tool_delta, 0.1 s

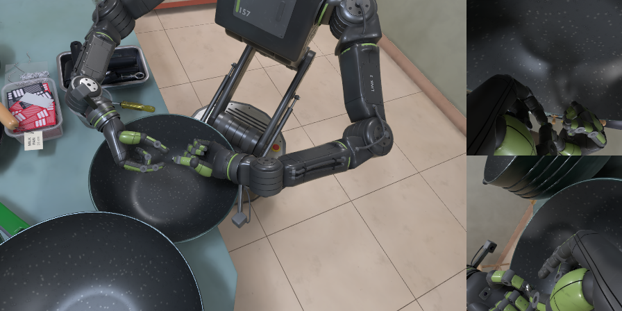R -67 604 365, 99 10 -8, -12 43 -90, 8, tips 15 30 124, 15 63 125, 6 44 74, -9 40 66, -21 39 60. L -44 602 370, -99 -6 15, -3 -82 -57, 0, tips 18 -37 106, 19 -54 108, 7 -44 66, -10 -42 59, -22 -40 53. Camera 750, 13 83 54, 99 -16 0

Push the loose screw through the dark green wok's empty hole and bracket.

R500499503500500500501t500500500i500501500m500500500l500500500 L500500500t500498499i500502499m500500500r500500500l501500501
